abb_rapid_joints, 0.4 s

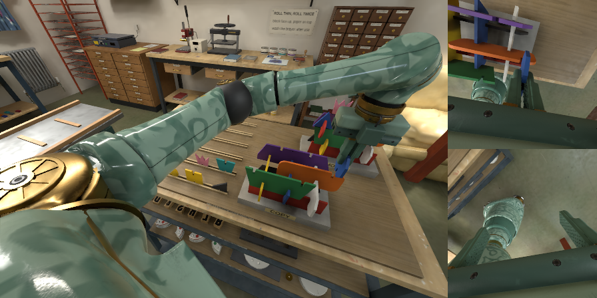R joints 150 63 -124 124 154 -112 91, 354 -290 293, 0 0 -100, 0 -100 0, 110. L joints 94 15 -71 75 135 -137 -44, 534 73 231, 0 -1 -100, 42 -91 1, 6. Torso joints 357. Base. Head 46 41. Camera 118 60 522, 52 54 -66, 72 -69 0
T_ROB_R: MoveAbsJ [150.5,63.0,-123.6,124.3,154.0,-111.6,90.9], vmax, fine, tool0;
T_ROB_R: g_MoveTo 110.0;
T_ROB_L: MoveAbsJ [94.1,15.0,-70.8,75.4,134.9,-136.7,-44.3], vmax, fine, tool0;
T_ROB_L: g_MoveTo 5.7;
Set_torso [357.1];
Set_base [0.0,0.0,0.0];
Set_head [46.0,40.9];

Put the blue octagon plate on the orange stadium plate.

T_ROB_L: MoveAbsJ [93.6,15.3,-70.5,75.1,134.3,-136.7,-45.1], vmax, fine, tool0;
T_ROB_L: g_MoveTo 0.0;
Set_base [0.1,0.0,0.0];
